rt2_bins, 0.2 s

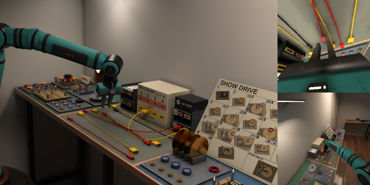R 447 -502 54, 15 31 -94, -91 42 0, 21. Camera -761 -1619 576, 77 58 -27, 61 -79 3

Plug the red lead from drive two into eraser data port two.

0 130 132 114 128 128 128 207
